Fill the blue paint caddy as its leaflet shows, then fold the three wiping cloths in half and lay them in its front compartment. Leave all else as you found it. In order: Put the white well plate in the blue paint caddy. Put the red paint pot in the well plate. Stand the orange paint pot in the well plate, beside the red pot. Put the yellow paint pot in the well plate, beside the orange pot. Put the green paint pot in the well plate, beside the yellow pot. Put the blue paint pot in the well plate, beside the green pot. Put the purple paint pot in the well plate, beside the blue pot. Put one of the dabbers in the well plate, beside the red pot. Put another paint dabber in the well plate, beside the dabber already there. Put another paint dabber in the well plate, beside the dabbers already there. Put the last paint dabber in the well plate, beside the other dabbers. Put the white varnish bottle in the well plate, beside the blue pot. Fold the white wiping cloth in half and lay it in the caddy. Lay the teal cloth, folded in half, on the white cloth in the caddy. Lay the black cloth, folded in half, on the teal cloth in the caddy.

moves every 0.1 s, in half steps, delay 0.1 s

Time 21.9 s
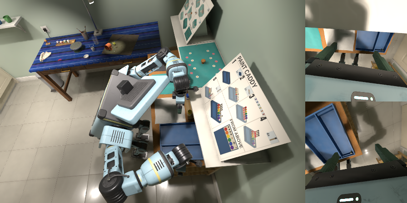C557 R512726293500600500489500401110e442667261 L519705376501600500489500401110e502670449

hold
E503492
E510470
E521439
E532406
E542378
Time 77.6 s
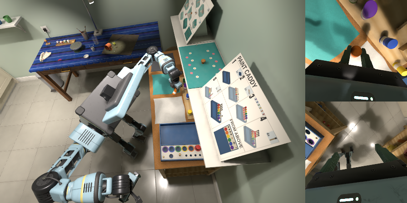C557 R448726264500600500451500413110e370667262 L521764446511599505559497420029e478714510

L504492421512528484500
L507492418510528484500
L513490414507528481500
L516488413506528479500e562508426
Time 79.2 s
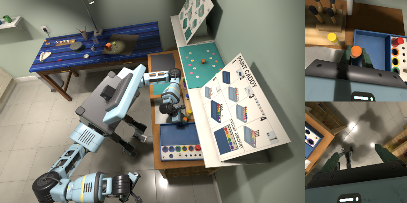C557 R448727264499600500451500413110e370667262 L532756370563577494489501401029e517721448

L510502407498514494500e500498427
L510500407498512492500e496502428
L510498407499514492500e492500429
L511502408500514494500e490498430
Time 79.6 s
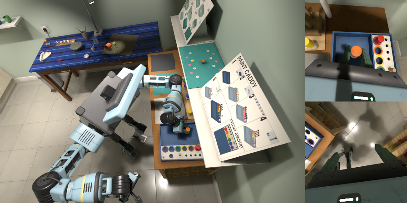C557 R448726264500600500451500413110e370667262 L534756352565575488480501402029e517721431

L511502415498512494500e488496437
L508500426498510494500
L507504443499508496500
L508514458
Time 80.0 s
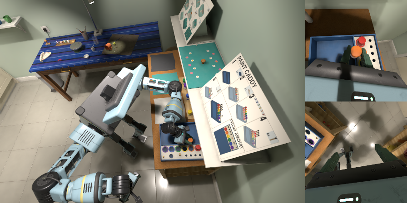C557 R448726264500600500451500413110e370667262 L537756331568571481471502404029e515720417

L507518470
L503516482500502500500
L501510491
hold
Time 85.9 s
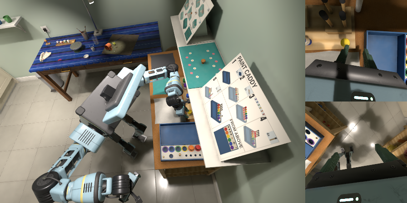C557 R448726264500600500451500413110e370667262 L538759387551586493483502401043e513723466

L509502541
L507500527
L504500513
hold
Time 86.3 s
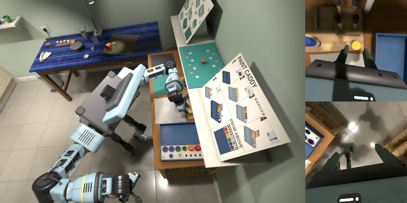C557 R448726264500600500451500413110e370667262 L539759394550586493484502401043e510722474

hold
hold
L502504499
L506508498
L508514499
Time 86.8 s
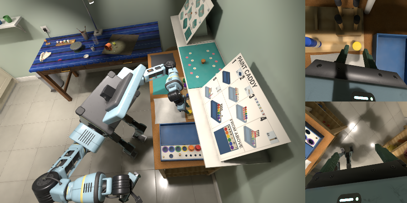C557 R448726264500600500451500413110e370667262 L540759395550586494484502401043e509722475

L510518499
L512520498
L515522495
L514522498501500502500e501504496
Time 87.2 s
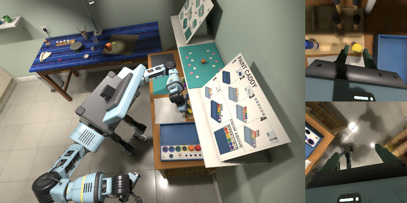C557 R448726264500600500451500413110e370667262 L542764395550586494484502401043e509724475

L512520498501500502497e500502500
L508514499
L506510498
L504504499
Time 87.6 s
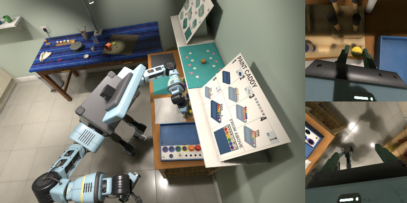C557 R448726264500600500451500413110e370667262 L545767394549587494484502401040e510725474

hold
hold
L500500500500500500492
hold
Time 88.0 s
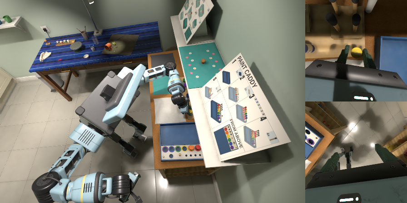C557 R448726264500600500451500413110e370667262 L545768394549587494484502401039e510725474

L500500500500500500492
hold
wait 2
L498490501500500500492
L498480501
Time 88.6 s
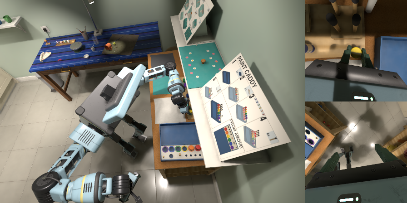C557 R448726264500600500451500413110e370667262 L545768394549587494484502401030e510725474

L497468499
L497462497
L490460482
L483462466
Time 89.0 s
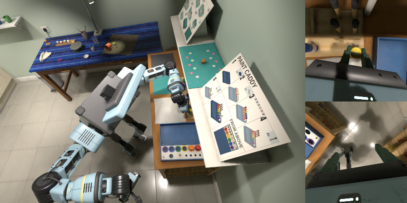C557 R448726264500600500451500413110e370667262 L545763394549587494484502401029e510723474

L475472443e523486447
L473484429
L473494421500502500500
L475498416500506500500
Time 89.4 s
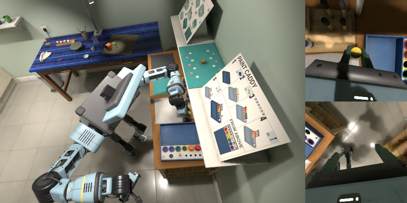C557 R448726264500600500451500413110e370667262 L540756383549587494484502401029e514721462

L479500414499508498500
L482500416499506498500e509496424
L480500416500506500500e505496423
L480500416500508500500e501498424
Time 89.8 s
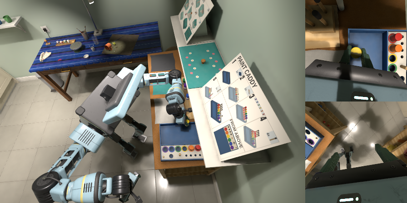C557 R448726264500600500451500413110e370667262 L535756367549587492480502402029e517721445

L480502416500508500500e497500423
L482500416500508500500e493494420
L481500414500508500500
L480502416498508501500
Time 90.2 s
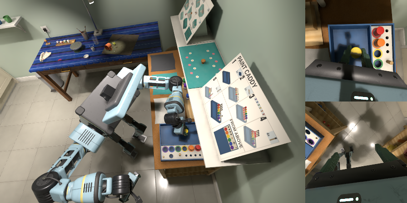C557 R448726264500600500451500413110e370667262 L531756347548587490474503403029e517720428

L483500426497506499500
L486502435499506498500
L491506446500504500500
L495512459
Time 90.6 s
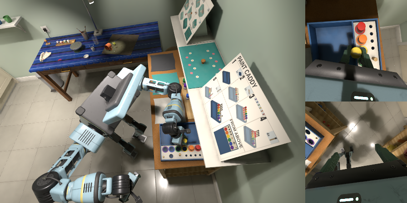C557 R448726264500600500451500413110e370667262 L527756332548587487470503405029e513721413

L500516473
L503514482
L502508493
L501504497
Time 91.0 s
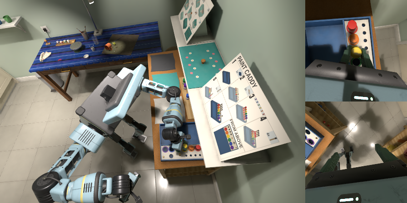C557 R448726264500600500451500413110e370667262 L527759324548587487469503405029e511722407

hold
L500500500
hold
L500500500
L503502501502500499500
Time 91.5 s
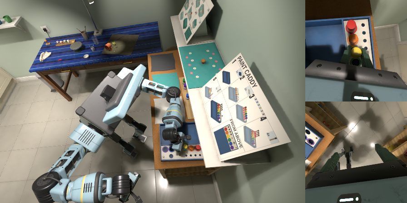C557 R448726264500600500451500413110e370667262 L527760323548587487469502405029e511722407

Le499492498
L502504499502500499500
L500506500
L498510501
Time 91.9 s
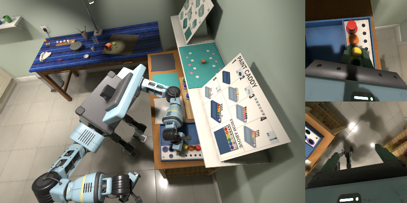C557 R448726264500600500451500413110e370667262 L527760323548587488469504405029e511721406

L500508500
L500508500
L500508500
L500508500
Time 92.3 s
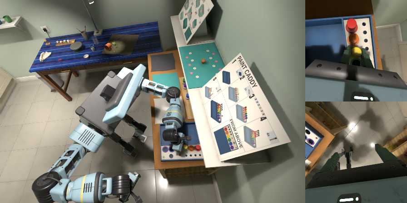C557 R448726264500600500451500413110e370667262 L527762324548587488469504405029e511722406

L500508500
L500510500
L500510500
L500510500
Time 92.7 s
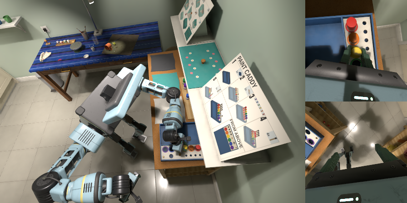C557 R448726264500600500451500413110e370667262 L527764323548587488469504405029e511723406

L500510500
L500510500
L500508500
L500508500
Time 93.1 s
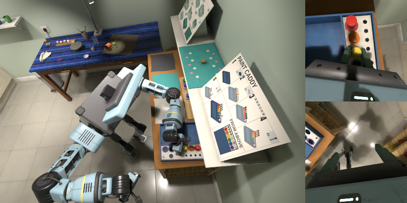C557 R448726264500600500451500413110e370667262 L527766323548587488469504405029e511725406

L500508500
L500510500
L500508500
L500508500
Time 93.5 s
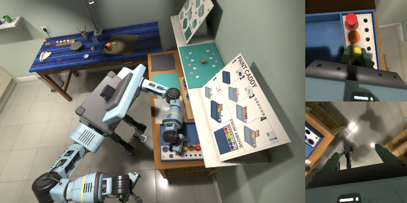C557 R448726264500600500451500413110e370667262 L527768323548587488469504405029e511726407

hold
L500500500
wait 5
L500500500500500500511
hold
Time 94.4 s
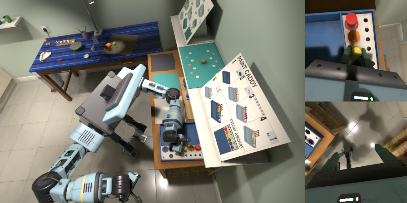C557 R448726264500600500451500413110e370667262 L527768323548587488469504405029e511726407

hold
hold
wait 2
L496490501
L492480502
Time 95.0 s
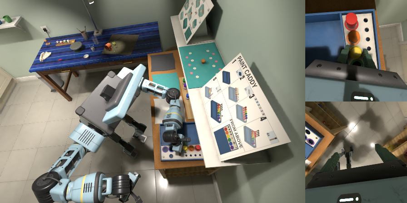C557 R448726264500600500451500413110e370667262 L527768324548587488469504405040e511726407

L489466504
L487460511
L489464533500498500500
L495476558501494502500
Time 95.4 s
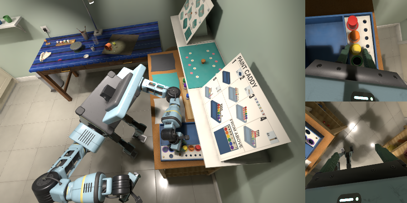C557 R448726264500600500451500413110e370667262 L524761325548587488469504405040e511723407

L502488579501490502500
L504496593501488502500e522498575
L506498599501488504500
L507498601499488504503
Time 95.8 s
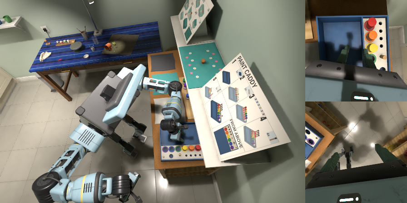C557 R448727264500600500451500413110e370667262 L525758343548587491476503403040e515723420

L507500601499488503500e511482593
L507500601501488502500e506474592
L507498601501490502500e499488595
L507502601501492502500e492500593
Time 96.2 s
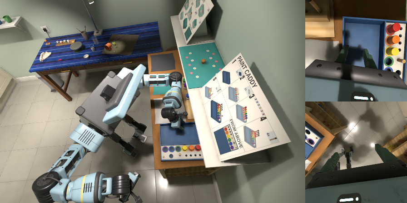C557 R448726264500600500451500413110e370667262 L526758362547588494483502401043e518720440

L511502599501492502500e486498595
L510502598501492502500e480498597
L508500598501492502500e473496595
L509502600503492501500
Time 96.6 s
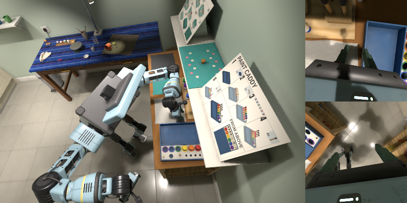C557 R448727264500600501451500413110e370667262 L528758383547588496489502401043e515720461

L509502600501492502500
L509500600501490502500
L508500598501490502500
L508502598500492500500
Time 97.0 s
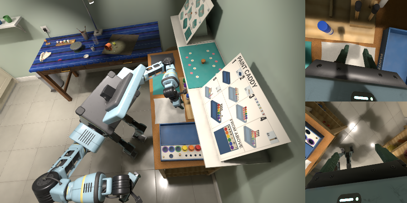C557 R448726264500600500451500413110e370667262 L530758405546589499495502400043e506719481

L509500600500492500500
L510500598501492502500
L510500598500492500500
L513500599502492499500
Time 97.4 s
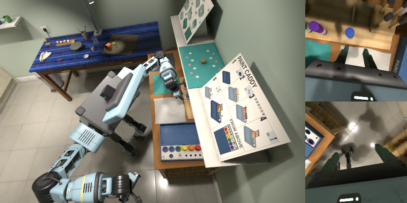C557 R448726264500600500451500413110e370667262 L532759428545589502502502400043e492718500

L513502599502492499500
L514502598500492500500
L514500598499492498500
L514500596499492498500
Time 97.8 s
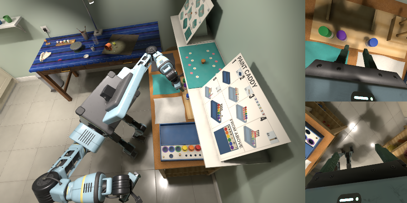C557 R448726264500600500451500413110e370667262 L535759450545589505508502400043e474714513

L513500586500492500500e437492526
L512502578502494499500e449496518
L512500563501496497500e460498513
L508500552499496498500
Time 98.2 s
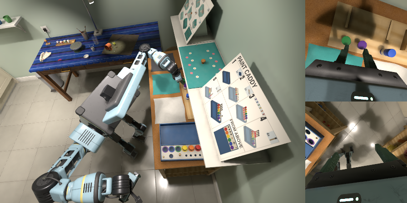C557 R448726264500600500451500413110e370667262 L538759468546588508512503401043e460711518

L506500538500496500500
L503500529
L502500514500498500500
hold
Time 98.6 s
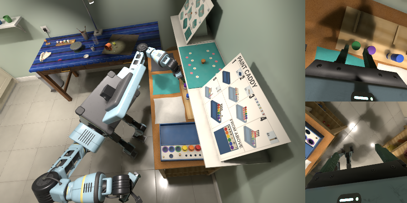C557 R448726264500600500451500413110e370667262 L539759475546588509514502401043e455711520

hold
L500500500
hold
L503504501
L504508501
L506514500
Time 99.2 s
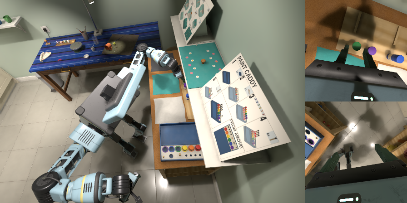C557 R448726264500600500451500413110e370667262 L539759476546588509515502401043e454711520

L508518499
L513522500
L515526501
L513524500
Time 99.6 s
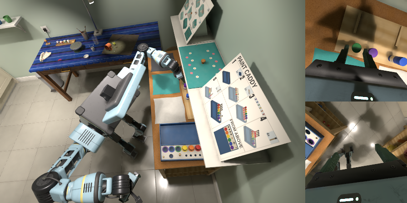C557 R448726264500600500451500413110e370667262 L541762476546588509515502401043e456711520

L509520501500500500497
L509514501
L506510500
L502506499
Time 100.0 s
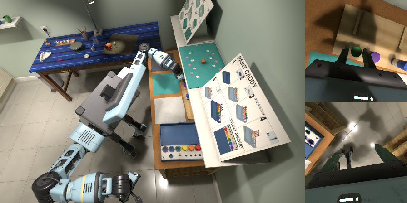C557 R448726264500600500451500413110e370667262 L543767476546588509515502401040e458711519

hold
hold
L500500500500500500492
hold
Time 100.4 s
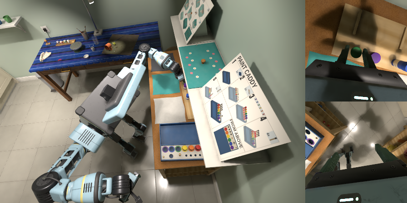C557 R448726264500600500451500413110e370667262 L544768476546588509515502401040e459711519

L500500500500500500492
L500500500500500500492
hold
hold
L500500500500500500492
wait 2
L498490501
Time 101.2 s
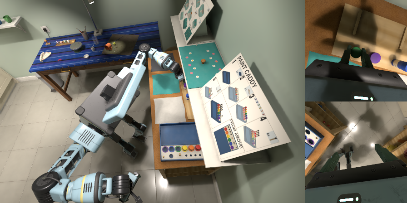C557 R448726264500600500451500413110e370667262 L544768476546588509515502401029e459711519

L496482499
L484476497
L472474490
L459474484
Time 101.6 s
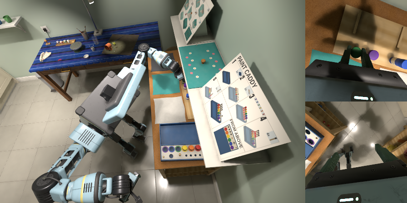C557 R448726264500600500451500413110e370667262 L541764475546588509515502401029e457710519

L452474473e480500504
L456480449500504500500e502508499
L471486427500508500500
L487490414500510500500
